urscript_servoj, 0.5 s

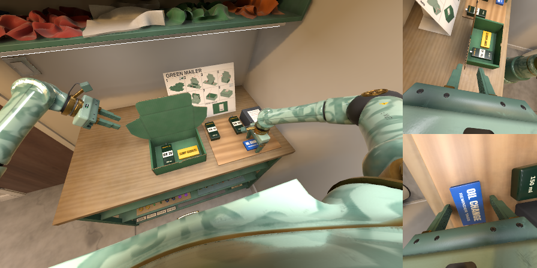R joints 70 59 -113 83 96 -56 -44, 394 -415 882, -1 -1 -100, 100 0 -1, 88. L joints 59 38 -49 73 124 -100 -35, 538 195 1110, 2 -61 -79, -100 0 -2, 35. Torso joints 486. Base. Camera 97 -22 1514, 57 -18 -80, -30 -95 0
servoj([1.2280, 1.0250, -1.9796, 1.4551, 1.6707, -0.9763, -0.7761]) # right
rq_move(50) # right
servoj([1.0359, 0.6562, -0.8582, 1.2787, 2.1640, -1.7367, -0.6104]) # left
rq_move(174) # left
set_torso([0.486])
set_base([0.000, 0.000, 0.0000])

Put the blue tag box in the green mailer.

servoj([1.2265, 1.0248, -1.9793, 1.4551, 1.6688, -0.9751, -0.7751]) # right
rq_move(197) # right
set_base([0.000, 0.000, 0.0003])
